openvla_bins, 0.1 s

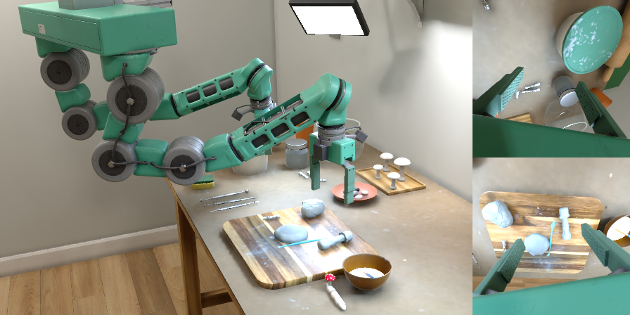R 233 82 1432, 6 94 34, 57 24 -78, 104. L 98 -51 1861, 16 78 60, -2 -61 79, 95. Base. Camera 719, -6 -94 -34

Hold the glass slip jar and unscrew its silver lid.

131 120 142 128 129 128 255 135 130 129 151 151 146 233 128 128 128
